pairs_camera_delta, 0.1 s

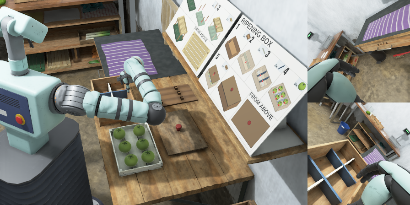R -142 -81 1652, 0 77 64, -43 -58 70, 60, tips 13 3 105, 18 75 105, 3 75 105. L -681 -281 1761, 1 78 63, -36 59 -72, 81, tips 12 8 104, 18 -87 105, 3 -87 106. Base. Camera 1149, 0 -78 -63

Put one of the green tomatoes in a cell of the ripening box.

R: position x=-1 y=+0 z=+0 rotation rx=-0.1 ry=+0.0 rz=-0.1 grip=-1 thumb thumb_x=+0 thumb_y=+1 thumb_z=+0 index index_x=+0 index_y=+0 index_z=+0 middle middle_x=+0 middle_y=+0 middle_z=+0 | L: position x=-1 y=+0 z=+1 rotation rx=-0.1 ry=+0.1 rz=-0.1 index index_x=+0 index_y=+0 index_z=+0 middle middle_x=+0 middle_y=+0 middle_z=+0 | base forward=+9 left=+30 turn_left=-6.0
